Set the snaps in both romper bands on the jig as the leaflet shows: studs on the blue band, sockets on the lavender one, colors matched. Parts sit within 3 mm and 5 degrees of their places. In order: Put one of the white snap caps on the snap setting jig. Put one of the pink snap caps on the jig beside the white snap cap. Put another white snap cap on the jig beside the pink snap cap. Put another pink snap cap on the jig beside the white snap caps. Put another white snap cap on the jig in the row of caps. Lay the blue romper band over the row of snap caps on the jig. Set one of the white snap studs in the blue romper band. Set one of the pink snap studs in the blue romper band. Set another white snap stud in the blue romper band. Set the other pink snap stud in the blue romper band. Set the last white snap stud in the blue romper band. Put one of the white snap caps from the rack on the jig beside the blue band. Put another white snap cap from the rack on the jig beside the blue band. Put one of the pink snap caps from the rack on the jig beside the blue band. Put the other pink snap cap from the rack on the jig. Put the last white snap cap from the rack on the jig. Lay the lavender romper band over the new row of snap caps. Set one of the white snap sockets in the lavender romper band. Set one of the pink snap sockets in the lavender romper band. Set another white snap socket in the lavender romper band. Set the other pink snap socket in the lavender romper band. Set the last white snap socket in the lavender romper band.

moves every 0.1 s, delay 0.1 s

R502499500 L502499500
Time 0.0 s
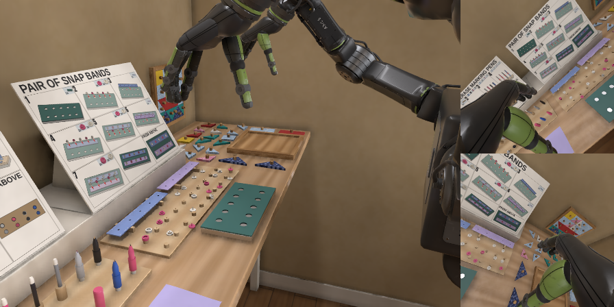C520 R518527497500600500412500548096t515488623i521606624m504606625r487607622l472604602e592526514 L494525389500600500588500452096t515512623i521394624m504394625r487393622l472396602e553493313

B501504502
B502514508
B504528515
B506540521
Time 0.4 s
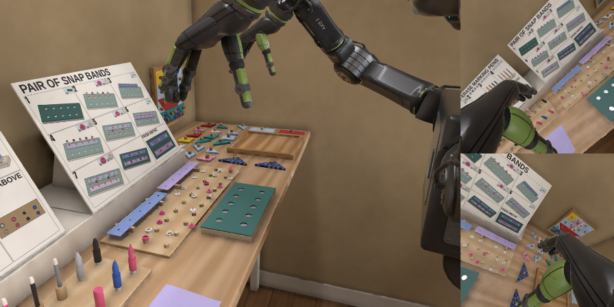C520 R515528494500600499411500546096t515488623i521606624m504606625r487607622l472604602e590526512 L493524386500600499589500454096t515512623i521394624m504394625r487393622l472396602e552493310

R496498492 L496501492 B507548525
B507552528
B507553528
B506549526
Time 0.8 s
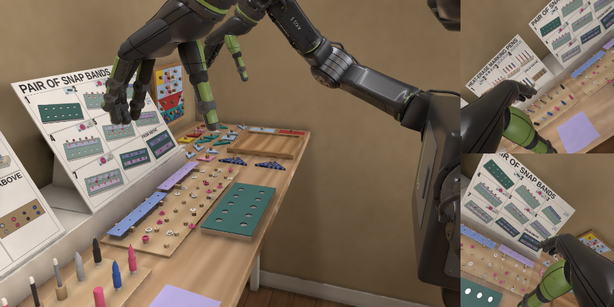C520 R494527466500600500408500539096t515488623i521606624m504606625r487607622l472604602e570526493 L481525356500600500592500461096t515512623i521394624m504394625r487393622l472396602e547494289

B505541522
B504529516
B502516509
hold
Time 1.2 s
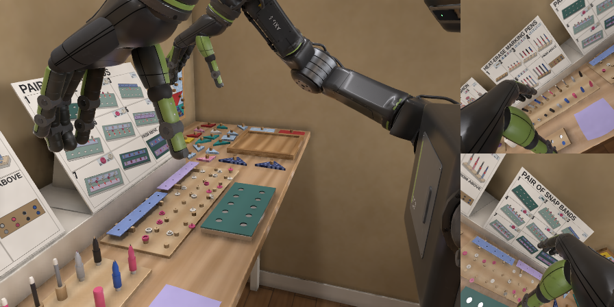C520 R481527445500600501406500534096t515488623i521606624m504606625r487607622l472604602e554526475 L475525334500600501594500466096t515512623i521394624m504394625r487393622l472396602e545493270

hold
hold
hold
hold
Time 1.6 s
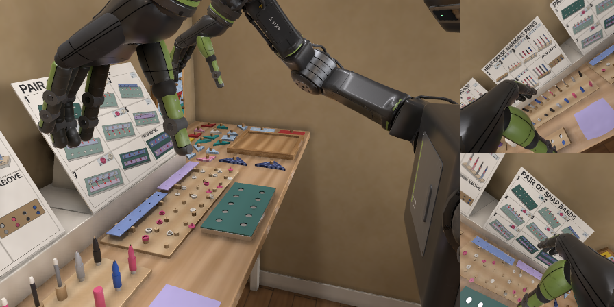C520 R482527447500600500406500534096t515488623i521606624m504606625r487607622l472604602e553526474 L476525336500600500594500466096t515512623i521394624m504394625r487393622l472396602e545493269

hold
hold
hold
hold
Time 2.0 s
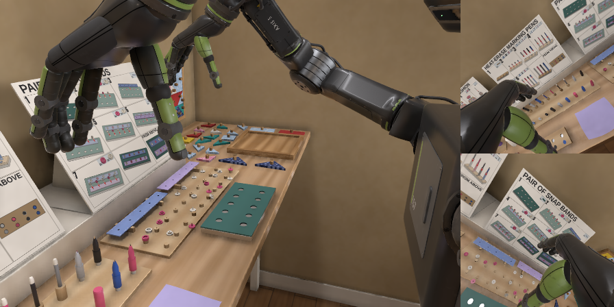C520 R481527445500600500406500534096t515488623i521606624m504606625r487607622l472604602e552526473 L475525334500600500594500467096t515512623i521394624m504394625r487393622l472396602e545494268

hold
Rm500499500 L501499500
Ri498500500m500485500r500492501l500499501
Ri496500500m500453485r500462496l502480507
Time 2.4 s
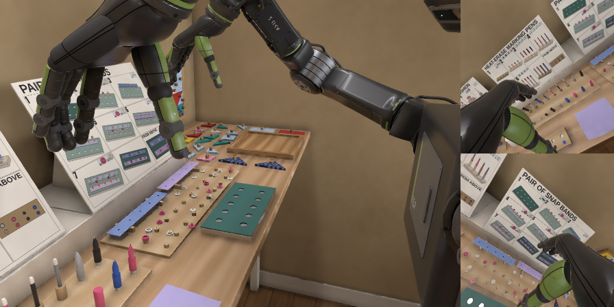C520 R481527445500600500406500534096t515488623i521606624m504605625r487607622l472604602e552526473 L475525335500600500594500466096t515512623i521394624m504394625r487393622l472396602e545494268

Ri495500500m501445465r502437471l505448498
Rm502458453r502446450l507437471
Ri498500500m502482464r502473451l505458452
Rr501495472
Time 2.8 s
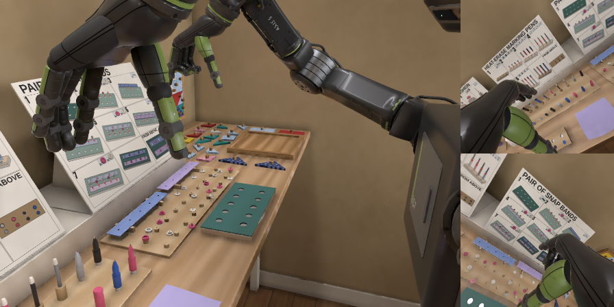C520 R481527445500600500406500534072t515488623i516604624m505546585r489541584l478543589e552526473 L475525335500600500594500466096t515512623i521394624m504394625r487393622l472396602e545494268

Rm501498494l500500482
hold
R501503500t500511501i500489501m500500499r500500499l501500498
R501509499500499500500e505501506
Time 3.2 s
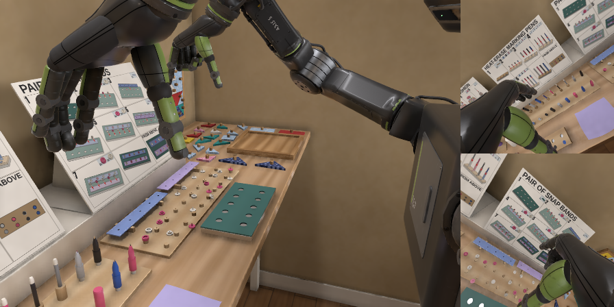C520 R481527445500600500406500534071t515488623i516605624m506543574r490540567l478538561e552526473 L475525335500600500594500466096t515512623i521394624m504394625r487393622l472396602e545494268

R501518500500497500500t500513501i500487500
R501527500500496500500t500510496i499487489
R500533500500496500500t500512490i500486484
R500533500500496500500t501513483i501489484
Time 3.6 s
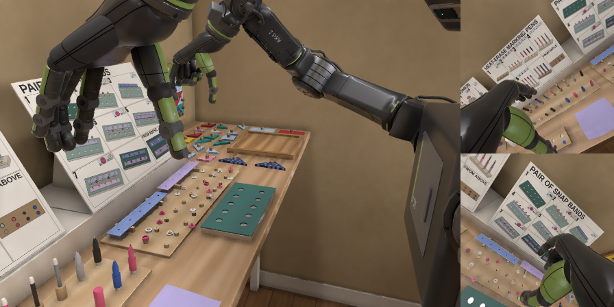C520 R481537445500600500404500530044t515505623i515584620m506544574r490540566l479539560e554529477 L475525335500600500594500466096t515512623i521394624m504394625r487393622l472396602e545493268

R500533499499496500500i502490492
R500533498499496500500t501511491i502490497
R499533499500497500500t500511497i500495500
R499534499500496500500t501510499i500495500
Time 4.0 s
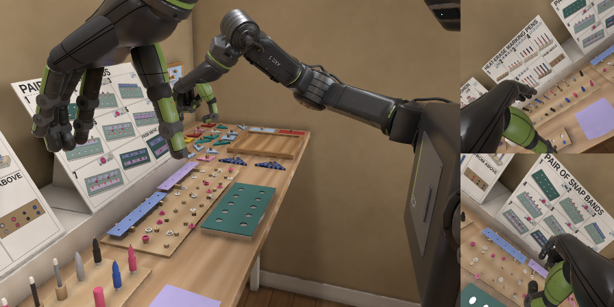C520 R480552444500600500403500524024t517519607i517571608m506544574r490540566l479539560e556538481 L475525335500600500594500466096t515512623i521394624m504394625r487393622l472396602e545493268

R500528499t500500499i500498499r500500499
R500518499500498501500t500505497i501491496m500500498r500500498l500501498
R500508500t500499500i500498500m500500501r500501500l500501500
R501502500500499500500t500502500m500500501
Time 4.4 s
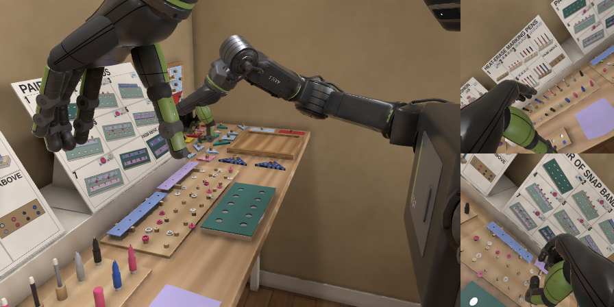C520 R479563444500600500402500520014t517526605i518565606m506544573r490540565l479539559e558545483 L475525335500600500594500466096t515512623i521394624m504394625r487393622l472396602e545493268

Rt500502500i500498500m500500501r500500501l500499500
Rt501510497i502490496m500500497r500500497l500500498
Rt501501501i500501501m499500500r500499500l500499500
Rt500498501m500500501r500500501l500500501
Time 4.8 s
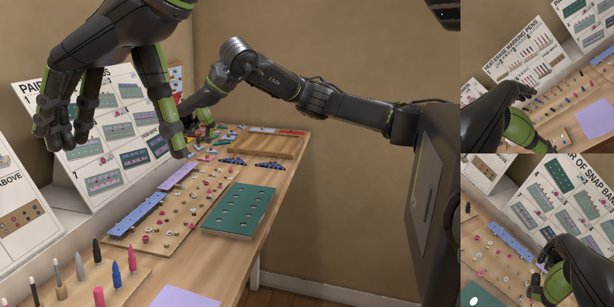C520 R479563444500600500402500519006t517531604i519560605m506543573r490540565l478539558e558546483 L475525335500600500594500466096t515512623i521394624m504394625r487393622l472396602e545493268

R502499500
R502498500
R502498501
hold
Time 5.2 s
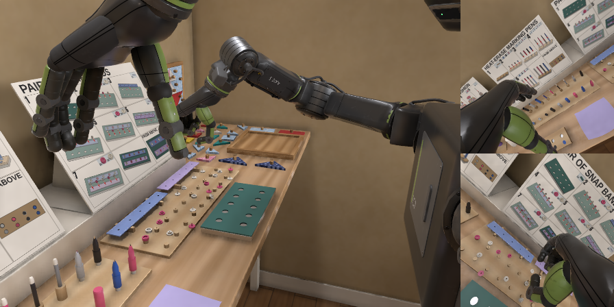C520 R480563444500600500402500519013t517527606i518567608m506543574r490540566l478539560e558546483 L475525335500600500594500466096t515512623i521394624m504394625r487393622l472396602e545493268

hold
hold
R501507500500501500500t500501501i500499500
R501516500500502500500
R501525500500502500500t500501500
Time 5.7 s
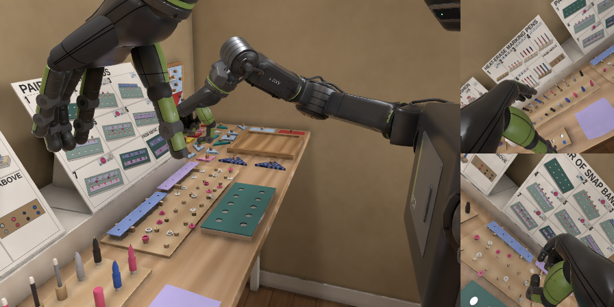C520 R480564444500600500402500520013t517527606i518567608m506543574r490540566l478539560e558546484 L475525335500600500594500466096t515512623i521394624m504394625r487393622l472396602e545493268

R501531501500503500500
R501536501500504500500
R501536500500503501500
R501536500500503500500
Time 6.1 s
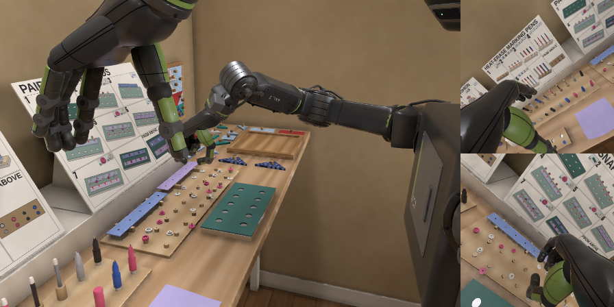C520 R480577444500600500403500525011t517528606i518566608m506543574r490540566l478539560e560552485 L475525335500600500594500466096t515512623i521394624m504394625r487393622l472396602e545493268

R500535500500504500500
R499535499500504500500
R498534499500503500500
R499525500
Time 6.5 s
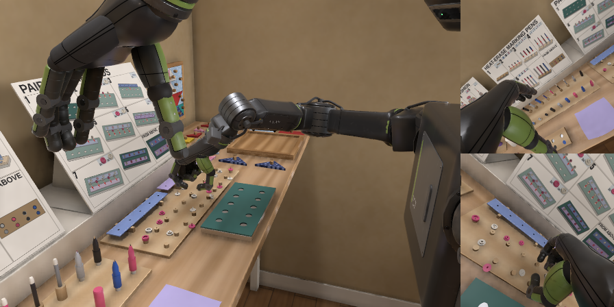C520 R479593444500600500404500530011t517528606i518566608m506543574r490540566l478539560e561560485 L475525335500600500594500466096t515512623i521394624m504394625r487393622l472396602e545493268

R500514500500501501500
R501505500
hold
hold
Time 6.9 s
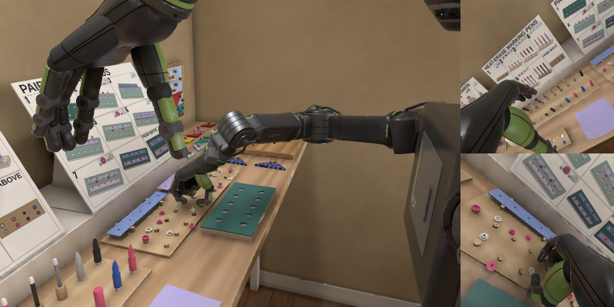C520 R478601444500600500405500531011t517528606i518566608m506543574r490540566l478539560e561563484 L475525335500600500594500466096t515512623i521394624m504394625r487393622l472396602e545493268

R501500501
R501502501
R501504500
R501505500
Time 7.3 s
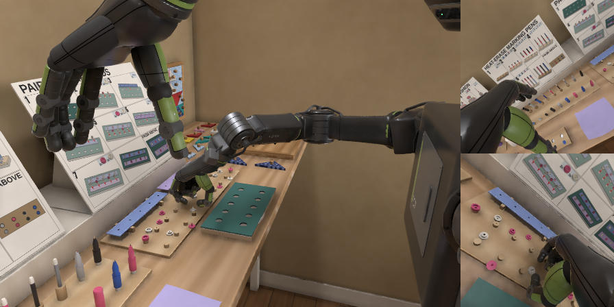C520 R479602444500600500405500531011t517528606i518566608m506543574r490540566l478539560e562564484 L475525335500600500594500466096t515512623i521394624m504394625r487393622l472396602e545493268

R501505500
R501504500500501500500
R501503500
hold
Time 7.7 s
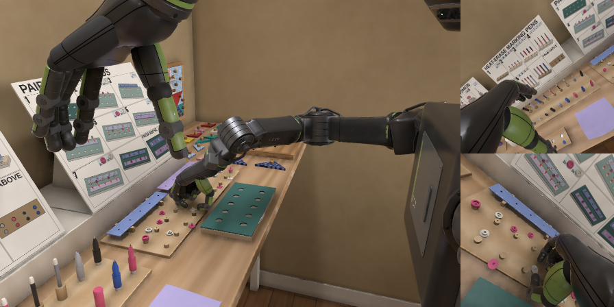C520 R479604444500600500405500532011t517528606i518566608m506543574r490540566l478539560e562565484 L475525335500600500594500466096t515512623i521394624m504394625r487393622l472396602e545493268

R501500500
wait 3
R501499500
R501500500
hold
R501501500
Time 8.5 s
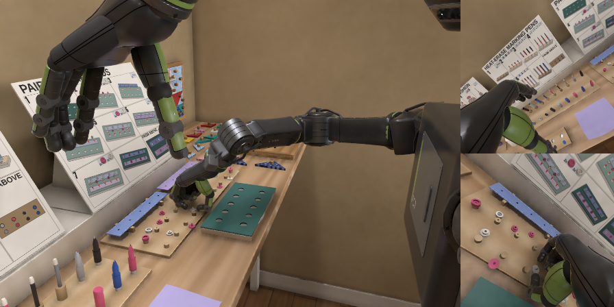C520 R479605444500600500405500532011t517528606i518566608m506543574r490540566l478539560e562565484 L475525335500600500594500466096t515512623i521394624m504394625r487393622l472396602e545493268

hold
R501501500
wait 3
Ri499501500
hold
hold
Rt500504500i500496501
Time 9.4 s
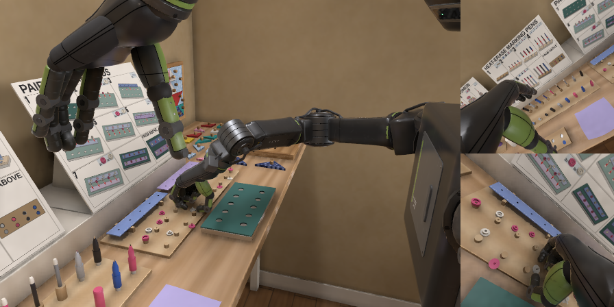C520 R478606444500600500405500532011t517528606i517566607m506543574r490540566l478539560e562565484 L475525335500600500594500466096t515512623i521394624m504394625r487393622l472396602e545493268

hold
hold
Rt500503500i500495500
hold
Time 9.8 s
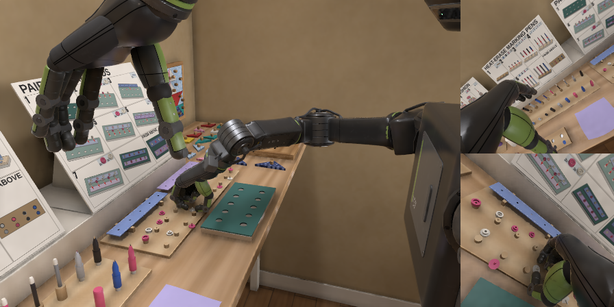C520 R478606444500600500405500532006t517532606i518562608m506543574r490540566l478539560e562565484 L475525335500600500594500466096t515512623i521394624m504394625r487393622l472396602e545493268

Rt500501500i500495500
Rt500496500i500496500
Rt500499500i500499500m500500499r500500499l501500499
Rt501503499i500498499m500500497r500500497l501500497
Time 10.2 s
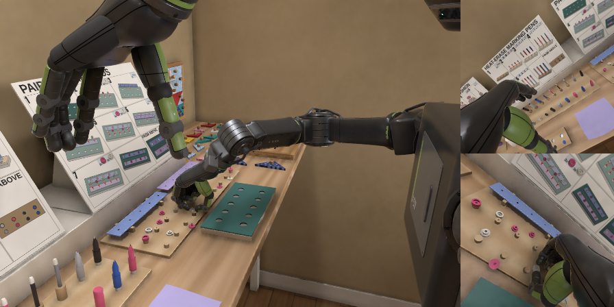C520 R478606444500600500405500532004t517531606i518558608m506543574r490540566l478539560e562565484 L475525335500600500594500466096t515512623i521394624m504394625r487393622l472396602e545493268

Ri501498499
Rt501504499i501497499m500500497r500500497l501500497
Rm500500497r500500497l501500497
Rm500500497r500500497
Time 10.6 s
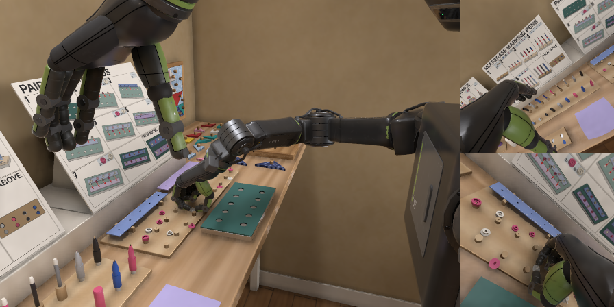C520 R479606444500600500405500532003t518533606i519558607m506543571r490540563l479539557e562565484 L475525335500600500594500466096t515512623i521394624m504394625r487393622l472396602e545493268

Rm500500497r500500497l500500498
hold
Rm500500497r500501498l500501498
hold
R501498500
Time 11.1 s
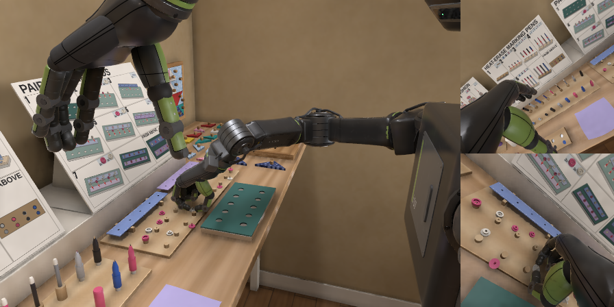C520 R479606444500600500405500532003t518533606i519558607m506544567r490540559l479540553e562565484 L475525335500600500594500466096t515512623i521394624m504394625r487393622l472396602e545493268

R501495500m500501498r499501499l500501499
R501492501
R501490501
R502489500t500503498i500496498r500501499
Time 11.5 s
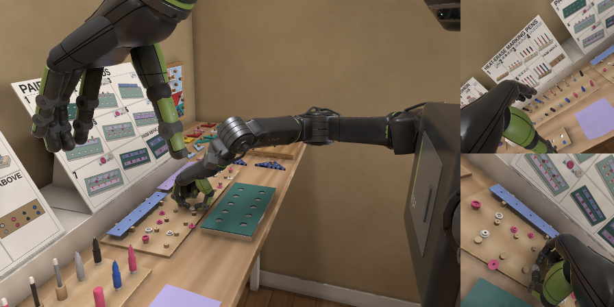C520 R479604444500600500405500532003t518533607i519558608m506545564r490541558l479541552e561565484 L475525335500600500594500466096t515512623i521394624m504394625r487393622l472396602e545493268

R505489496
R510491492
R516495487
R520498484
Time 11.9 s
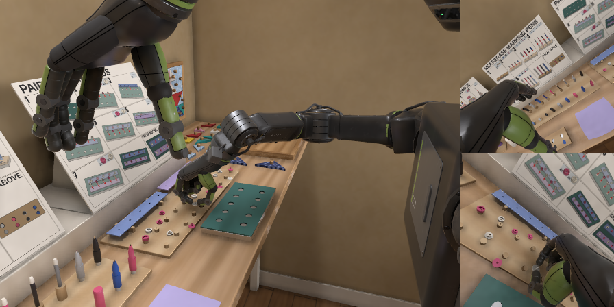C520 R481600441500600500405500532003t518533606i518558608m506545564r490542557l479541552e561563484 L475525335500600500594500466096t515512623i521394624m504394625r487393622l472396602e545493268

R521499483500499499500
R521500483
R521501482
R519503484
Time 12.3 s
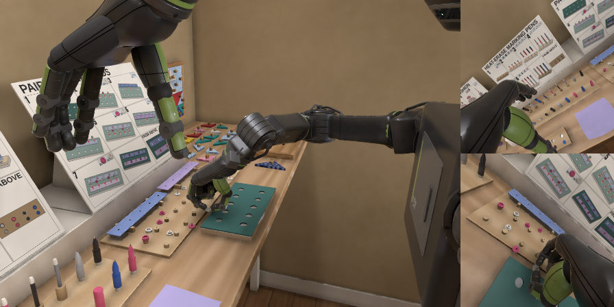C520 R490600434500600500405500531003t518533606i518558608m506545564r490542557l479541552e562563485 L475525335500600500594500466096t515512623i521394624m504394625r487393622l472396602e545493268

R513504489
R507504494
hold
hold
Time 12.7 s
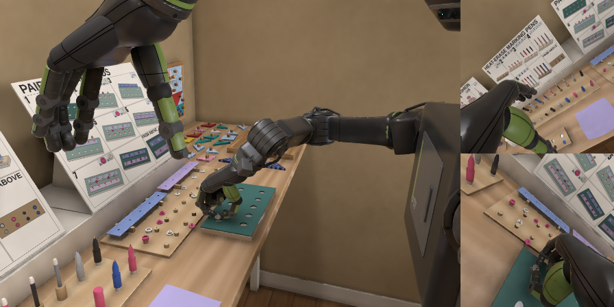C520 R495602429500600500405500531003t518533606i518558608m506545564r490542557l479541552e561565484 L475525335500600500594500466096t515512623i521394624m504394625r487393622l472396602e545493268

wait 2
R502500500
R502502500
R502503501
R501502501
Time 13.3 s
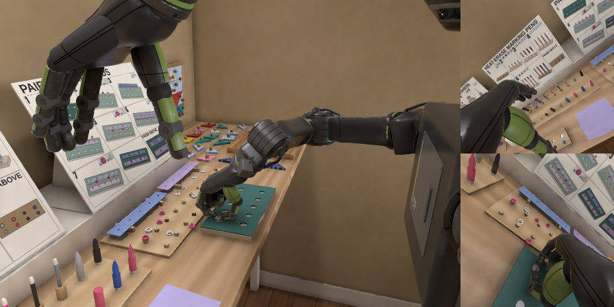C520 R495603429501600500405501531003t518533606i518558608m506545564r490542557l479541552e561565484 L475525335500600500594500466096t515512623i521394624m504394625r487393622l472396602e545493268

hold
hold
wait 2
R501500500
hold
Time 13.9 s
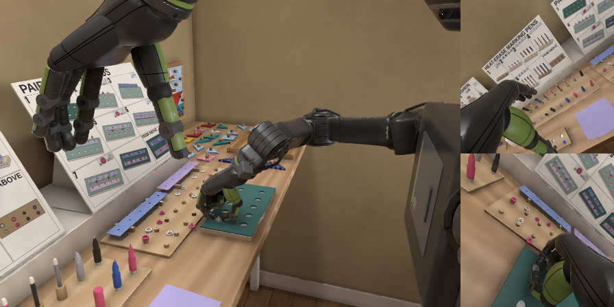C520 R495603429501600500405501531003t518533606i518558608m506545564r490542557l479541552e562565484 L475525335500600500594500466096t515512623i521394624m504394625r487393622l472396602e545493268

hold
Rt499501499i500498499
Rt500501500i500499500
Rt500498500i500502500
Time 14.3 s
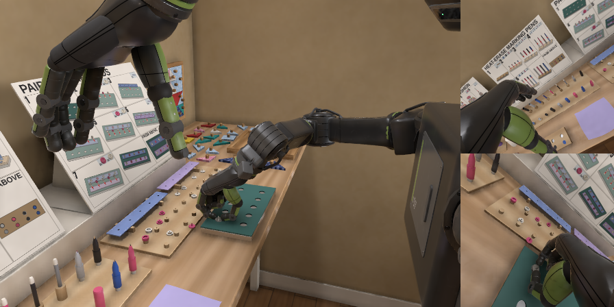C520 R495603429500600500405500531003t518533606i518558608m506545564r490542557l479541552e562565484 L475525335500600500594500466096t515512623i521394624m504394625r487393622l472396602e545493268

Rt500496501i499504500
Rt500496500
Rt500499500
hold
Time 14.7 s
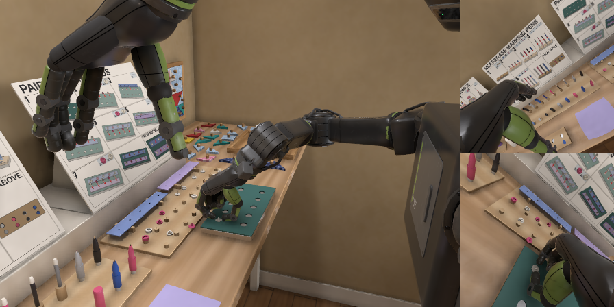C520 R495603429501600500405500531007t518530607i518561607m506545564r490542557l479541552e562565484 L475525335500600500594500466096t515512623i521394624m504394625r487393622l472396602e545493268

hold
R501498500
R501496500
R501492500i500502501m500500501
R500489500i500501500m500499505r500500502l500499502
